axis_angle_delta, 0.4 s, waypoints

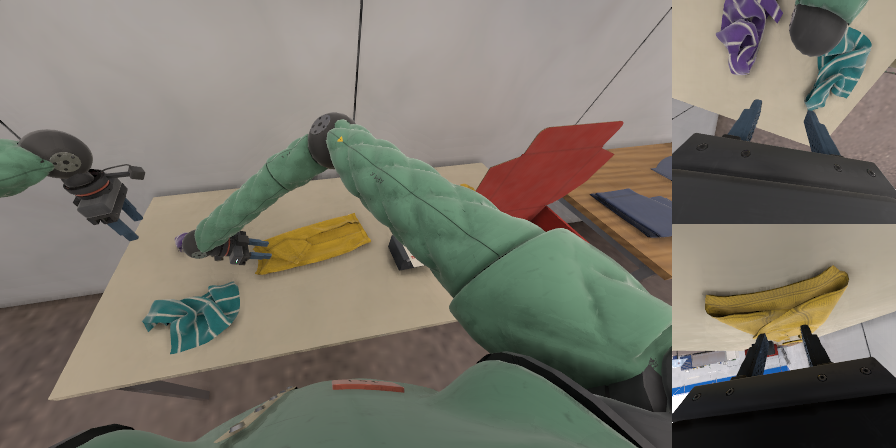R 626 171 48, 18 -79 -58, 98 22 0, 46. L 589 454 271, 1 0 -100, -97 -22 -1, 60. Base. Head -9 49. Camera 140 -3 716, 65 -10 -76, -15 -99 1

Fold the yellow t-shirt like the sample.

right position: 0.2 -0.1 -2.8; rotation: 0.28 -0.81 0.52 0.1
base: 0.0 0.0 0.0
